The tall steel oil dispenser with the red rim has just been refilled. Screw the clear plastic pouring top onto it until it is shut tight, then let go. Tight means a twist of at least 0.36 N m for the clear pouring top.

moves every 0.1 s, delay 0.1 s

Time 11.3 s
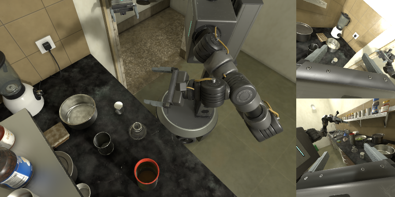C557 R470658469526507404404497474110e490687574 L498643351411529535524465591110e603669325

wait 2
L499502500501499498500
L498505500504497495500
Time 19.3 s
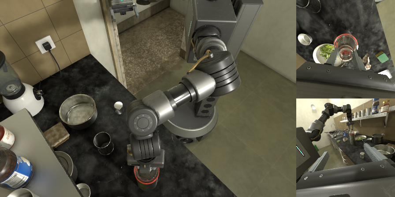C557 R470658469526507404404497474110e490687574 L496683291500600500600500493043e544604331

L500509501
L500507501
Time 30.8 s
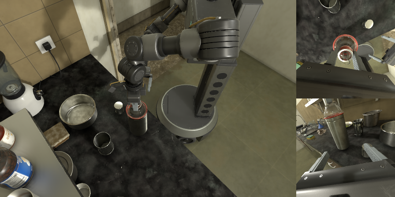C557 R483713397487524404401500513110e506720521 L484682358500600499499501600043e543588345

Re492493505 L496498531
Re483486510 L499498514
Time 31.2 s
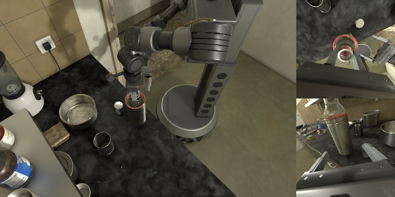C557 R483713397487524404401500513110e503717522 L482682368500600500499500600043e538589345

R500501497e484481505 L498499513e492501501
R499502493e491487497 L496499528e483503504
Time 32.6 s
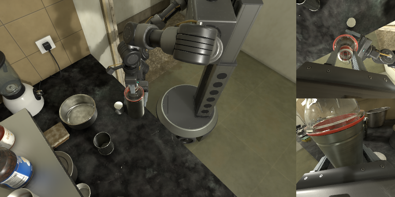C557 R480718376488524404401500513089e499705506 L480686380500600500500500600043e529592347

R501499501500500500490
R501499501500500500490 L500498501500501500500
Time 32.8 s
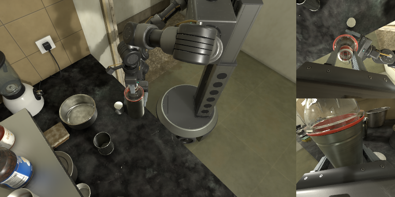C557 R480718376488524404401500513089e499705506 L480686380500600500500500600043e529592347

R501499501500500500490 L500498501500509500500
L500499501500521500500
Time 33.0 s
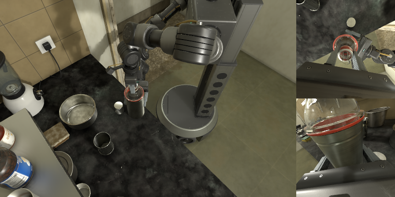C557 R480718376488525404401500513089e499705506 L480686380500600500501500600043e529592347

L501499501500535500500
R501499500 L501499501500545501500
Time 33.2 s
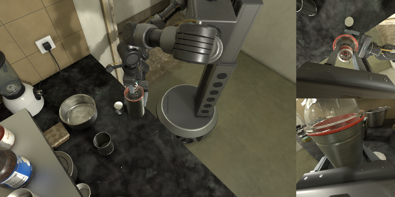C557 R480718376487525404401501513089e499705506 L480686380500600500518500598043e529592347

L501499501500544501500
L500498501500536500500
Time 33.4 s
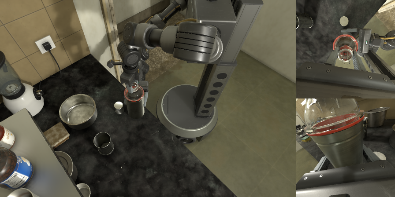C557 R480718376487525404401500513089e499705506 L480686380500600500548500588043e529592348

L500498501500523500500
hold
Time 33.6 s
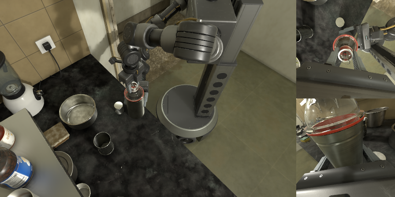C557 R480718376486525404401500515089e499705506 L480686380500600500565499576043e529591348

hold
hold
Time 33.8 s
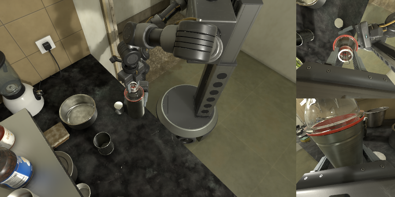C557 R480718376486525404401500514089e499705506 L480686380500600500568500573043e529591348

hold
hold
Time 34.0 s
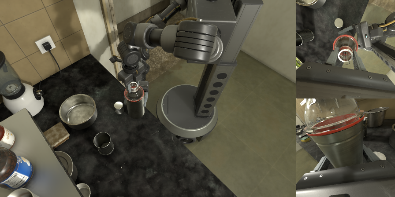C557 R480718376486525404401500514089e499705506 L480686380500600500568500573043e529591348

R501498501
hold
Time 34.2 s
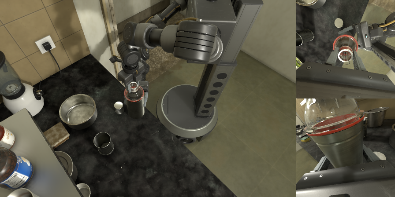C557 R480718376486525404401500514089e499705506 L480686380500600500568500573043e529591348

hold
hold
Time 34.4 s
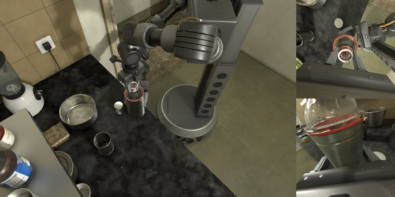C557 R480718376486525404401500514089e499705506 L480686380500600500568500573043e529591348

R501499501 L501499501500511500500
L501499501500519500500
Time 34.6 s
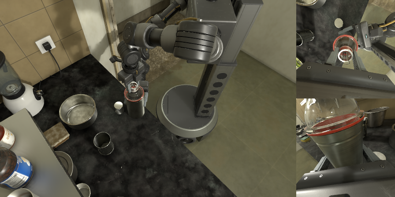C557 R480718376486525404401500514089e499705506 L480686380500600500569500573043e529591348

L501499501500517500500
hold
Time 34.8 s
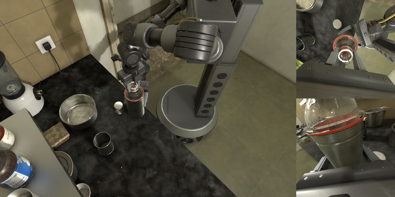C557 R480718376486525404401500515089e499705506 L480686381500600500578500563043e529591348

hold
hold
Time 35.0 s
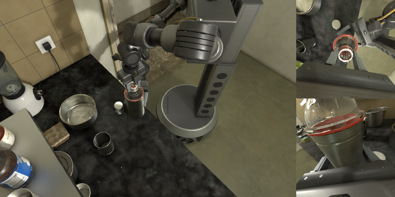C557 R480718377486525404401501515089e499705506 L480686381500600501579499561043e529591348

R501498501499498501521
hold
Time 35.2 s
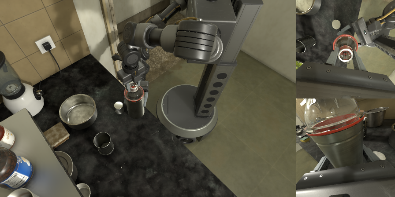C557 R480718377486525404401501514089e499705506 L480686381500600501579499561043e529591348

hold
hold
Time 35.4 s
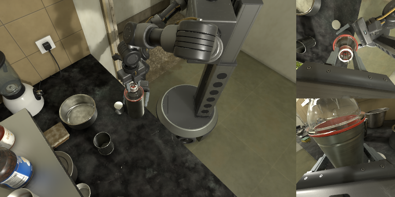C557 R480717376487524404401500513108e499705506 L480686381500600500580500560043e529591348

R500501500501500500500
hold
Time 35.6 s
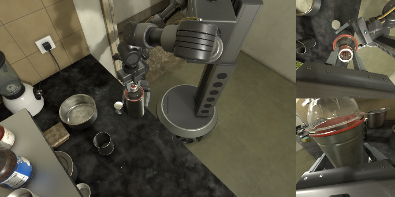C557 R480717377487524404401500513110e499705506 L480686381500600500580500559043e529591348

R501499502500500500500 L500498500499499500500
R501498507 L500497500499498500500
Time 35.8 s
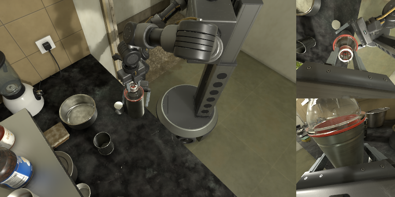C557 R480718376487525404401500513110e499705506 L480686381500600501580500560043e529591348

R502497514 L500496500500497500500
R503495521 L501494500
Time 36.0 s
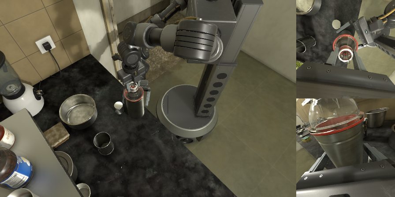C557 R480717378487524404401500513110e498705507 L480686380500600500579500561043e529591349

R505492528 L502492498
R505491534 L503490493
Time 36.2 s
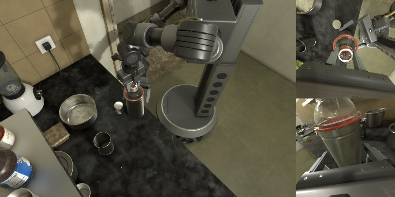C557 R481716382487524404401500513110e497706511 L480685380500600501579500562043e529591348

R506490537 L503490485
R505490538 L504490476
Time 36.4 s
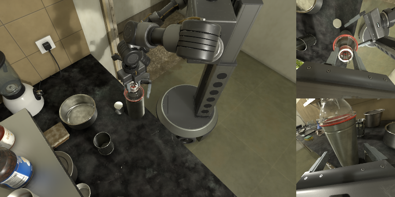C557 R482715390487524404401500513110e496707517 L481684378500600501579499562043e531590348

R505490536 L506493466
R505492532 L508495458
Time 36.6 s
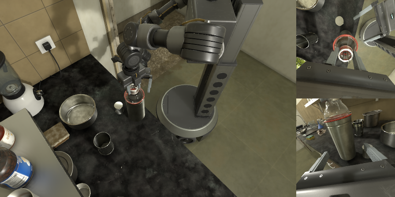C557 R483712397487524404401500513110e494708524 L481682373500600501579499562043e534591346

R504494525 L509497453e521513480
R503496517 L509498452499500500500
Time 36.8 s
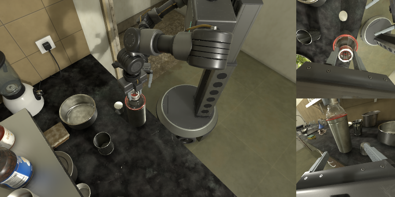C557 R484711403487524404401500513110e494708531 L483682364500600501579499562043e538592342

R501497510 L508499452
L508498452
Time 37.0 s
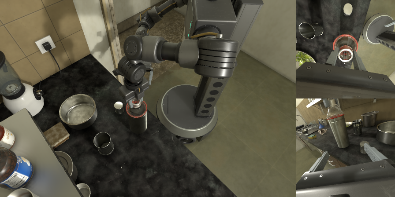C557 R484710406487524404401500513110e493708535 L485682355500600500579500562043e542595338

L508498452e516500496
L509498452e514497499
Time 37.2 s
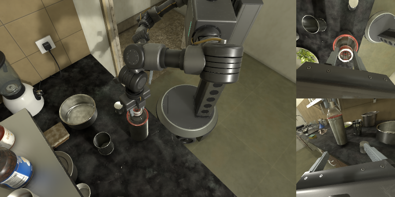C557 R484710407487524404401500513110e493708536 L486682345500600500579500562043e546597336

L509497452e511498499
L509496452e507502498
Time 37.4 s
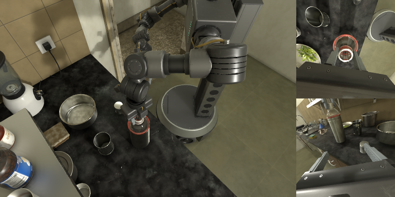C557 R484710406487524404401500513110e493708536 L488682335500600501579499562043e549597335

R501500501 L508497452e504503497
L508498452e501503498
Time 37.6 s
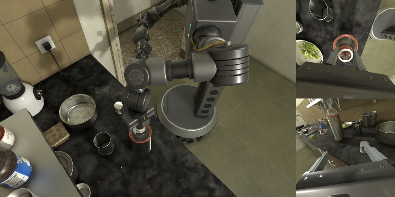C557 R484710407487524404401500513110e493708536 L490682326500600501579500562043e550598335

L508497452e497502499
L509497452e494503500
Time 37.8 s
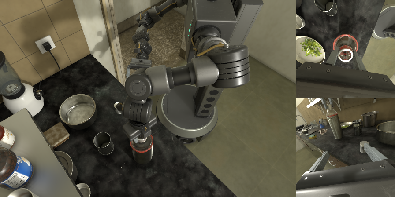C557 R484710407487524404401500513110e493708536 L491682316500600501579499562043e550599334

L508497454e491503500
L508498456e489504499
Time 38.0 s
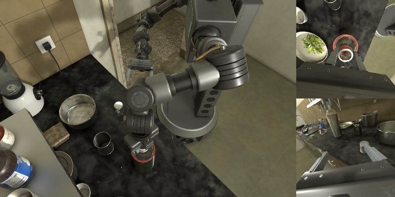C557 R484710407487524404401500513110e493708536 L493682307500600501579499562043e549599334

L506500463e488505499
L505502472e490506498
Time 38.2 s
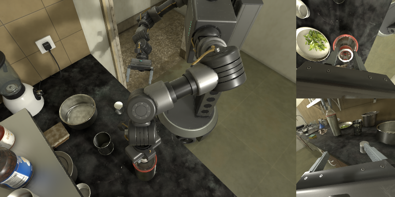C557 R484710407487524404401500513110e493708536 L494682298500600501579499562043e547601333

L503504482e493506498
L502504491e496504498
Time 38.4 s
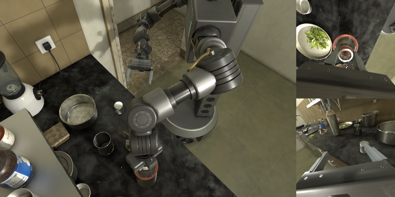C557 R484710406487524404401500513110e493708536 L495684293500600500579500562043e545602333

L501504497e499503499
L501502500e500502499
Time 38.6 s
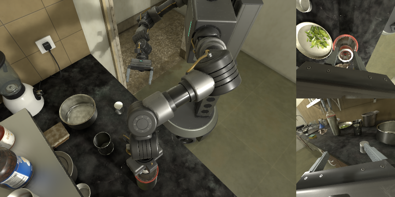C557 R484710406487524404401500513110e493708536 L495685291500600500579500562043e544603332

L501500501e500501500
hold
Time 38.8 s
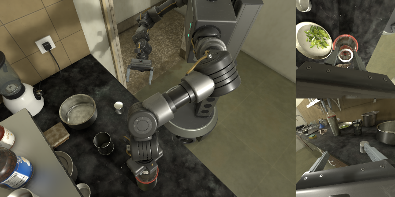C557 R484710407487524404401500513110e493708536 L495686291500600500579500562043e544604332

hold
L500497501
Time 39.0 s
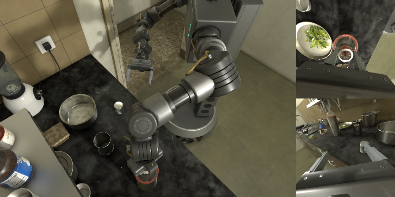C557 R484710407487524404401500513110e493708536 L495686291500600500579500562043e544604332

hold
L500499501500500500522
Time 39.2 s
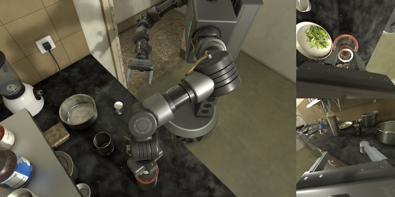C557 R484710407487524404401500513110e493708536 L495686291500600500579500562043e544604332

hold
hold
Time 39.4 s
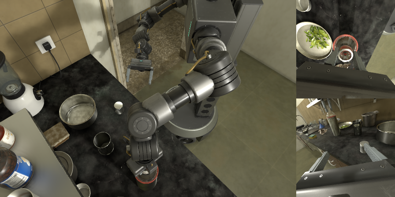C557 R484710407487524404401500513110e493708536 L495686291500600500579500562048e544604332

hold
L501500500
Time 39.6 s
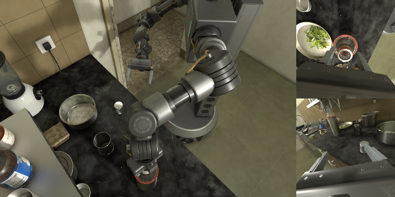C557 R484710407487524404401500513110e493708536 L495686291500600500579500562065e544604332

L501496500500497500500
L501489500500494500500
